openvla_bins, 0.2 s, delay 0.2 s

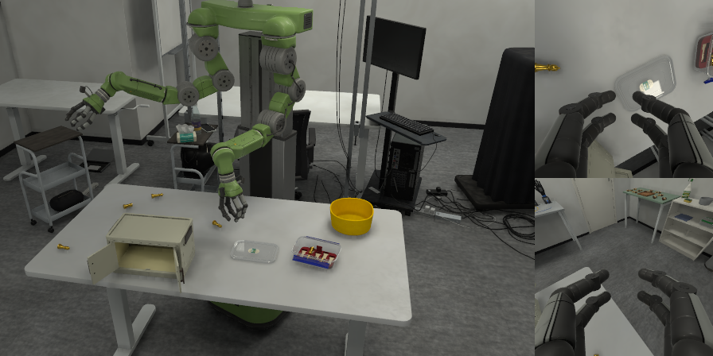R -804 -229 2007, -64 73 -24, -65 -35 67, 40, tips 18 -28 147, 18 28 146, -18 28 147, -18 -28 146. L -125 150 1885, 17 94 30, 78 6 -62, 23, tips 18 19 147, 18 -20 147, -18 -19 146, -18 19 146. Base. Camera 1130, 0 -89 -46

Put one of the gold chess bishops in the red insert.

128 128 128 128 128 128 81 128 128 128 128 128 128 128 128 128 128 128 128 113 122 145 138 187 142 46 128 128 128 128 128 128 128 128 128 128 128 128 128 128 128
